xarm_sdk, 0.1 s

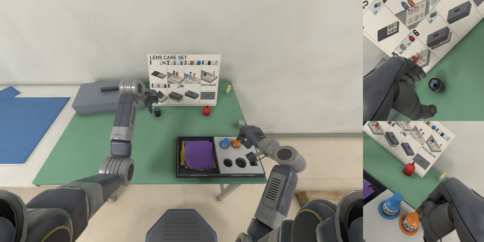R 453 -270 927, 32 15 -93, 92 18 35, 0, tips 22 44 81, 17 48 125, 6 43 75, -10 40 66, -22 38 60. L 645 153 948, 0 0 -100, -98 21 0, 60, tips 14 -10 125, 21 -84 126, 4 -84 126, -12 -85 122, -28 -87 109. Base. Head 0 52. Camera 106 1 1499, 62 0 -78, 0 -100 0
right.set_servo_cartesian([452.5, -270.4, 927.0, 159.7, -4.5, 103.0])
right.set_gripper_position(0)
right.move_thumb(21.5, 44.2, 80.6)
right.move_index(17.1, 48.3, 124.7)
right.move_middle(6.3, 43.5, 74.6)
right.move_ring(-9.9, 40.3, 66.5)
right.move_little(-21.9, 38.3, 60.1)
left.set_servo_cartesian([645.3, 153.2, 948.1, -179.9, -0.2, -101.9])
left.set_gripper_position(528)
left.move_thumb(14.5, -9.7, 124.7)
left.move_index(20.6, -84.2, 125.8)
left.move_middle(4.1, -84.4, 125.7)
left.move_ring(-12.4, -84.8, 121.8)
left.move_little(-27.5, -86.6, 108.9)
base.move(0.0, 0.0, 0.0)
head.move(0.0, 51.6)

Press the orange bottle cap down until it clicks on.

right.set_servo_cartesian([451.1, -270.0, 910.5, 161.0, -4.9, 103.1])
right.move_thumb(21.5, 44.3, 80.6)
right.move_index(16.7, 48.3, 125.0)
right.move_middle(6.2, 43.1, 75.1)
right.move_ring(-9.6, 40.2, 67.2)
right.move_little(-21.8, 38.3, 60.8)
left.set_servo_cartesian([646.2, 152.5, 947.4, -180.0, -0.1, -101.9])
left.set_gripper_position(530)
left.move_thumb(14.6, -10.3, 124.7)
left.move_index(21.0, -83.9, 125.8)
left.move_middle(4.0, -84.0, 125.7)
left.move_ring(-12.3, -84.5, 121.8)
left.move_little(-27.5, -86.4, 108.9)
head.move(0.1, 51.5)
